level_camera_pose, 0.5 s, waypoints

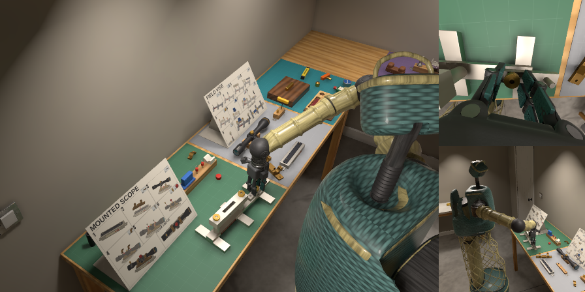R 171 1275 1161, 0 100 0, 80 0 60, 37. Base. Camera 1347, 1 66 75, 100 -1 0
R543819540500600500580500560037 B500500500

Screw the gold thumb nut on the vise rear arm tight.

R543819540500600500498500600037
